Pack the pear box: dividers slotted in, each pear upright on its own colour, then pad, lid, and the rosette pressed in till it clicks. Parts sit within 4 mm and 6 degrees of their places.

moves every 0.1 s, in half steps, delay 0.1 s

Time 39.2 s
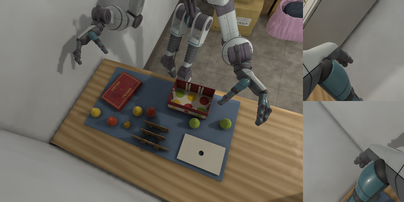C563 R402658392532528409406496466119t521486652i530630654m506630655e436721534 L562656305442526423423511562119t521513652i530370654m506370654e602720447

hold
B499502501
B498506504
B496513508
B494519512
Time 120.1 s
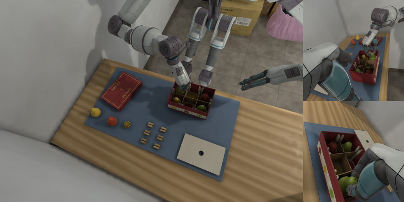C563 R514713368496600505534506406009t521537653i523579654m509556579e425682467 L595671343477594527596517522119t521514652i530370654m506370654e697677407

R501516501
hold
hold
hold
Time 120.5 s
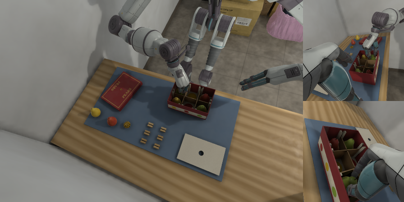C563 R515717369496600505534506406009t521537653i523579654m509556578e426683469 L595671343477594527596517522119t521514652i530370654m506370654e697677407

R499502499500502500500
R499506499
R500508500
R501506501t502511497i502491498
R500504500t500504499i500497499
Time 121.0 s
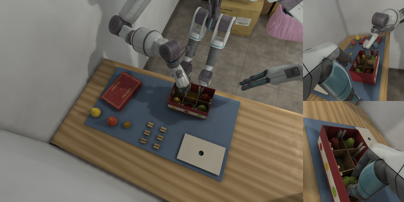C563 R514718368496600505533506406009t521537653i523579654m509556578e426684469 L595671343477594527596517522119t521514652i530370654m506370654e697677407

Rt500499500i500501500
R500500500
Rt500499500
Rt500499500i500501500
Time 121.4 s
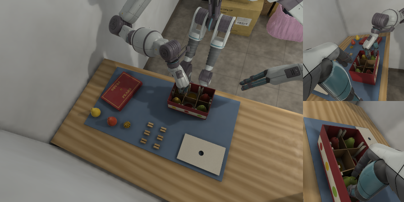C563 R514718368496600505533506406012t521536653i523581655m509556578e426684469 L595671343477594527596517522119t521514652i530370654m506370654e697677407

Rt500497500i499503500
hold
hold
Ri500499500
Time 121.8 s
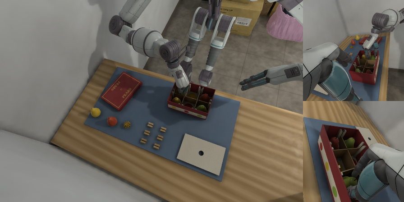C563 R514718368496600505533506406015t521533653i523583655m509556578e426684469 L595671343477594527596517522119t521514652i530370654m506370654e697677407

hold
hold
R500488500
R500474500
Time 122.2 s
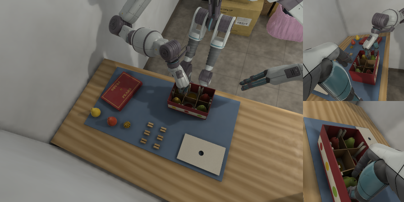C563 R514718369496600505533506406016t521532653i523582655m509556579e426684469 L595671343477594527596517522119t521514652i530370654m506370654e697677407

R500454500
R499440499t500499500i500501500m500499505
R489426494500502500500m500498508
R470424487500504503500i500502500m500499511e478458474
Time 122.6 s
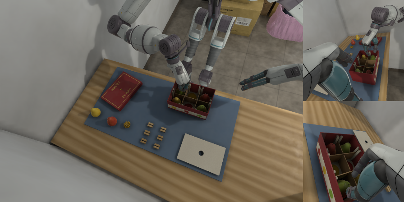C563 R514710368496600504533505406016t521532653i523582655m509555579e425682466 L595671343477594527596517522119t521514652i530370654m506370654e697677407

R435438474498508507500t500496500i499505500
R403458460498510510500t500495500i499506500m499501506
R385478453497514511500
R381488451496516513500
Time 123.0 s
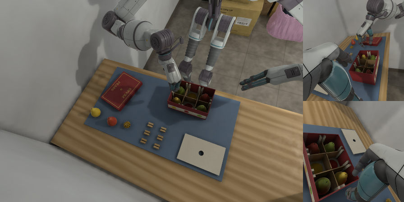C563 R499696362491600503527506404022t521528653i522588655m509554591e420673464 L595671343477594527596517522119t521514652i530370654m506370654e696677407

R382494450494518514500i500501500m500500501
R382498450496520515500e480472511
R383502452494520517500e483474505
R382506450495520518500e487480504
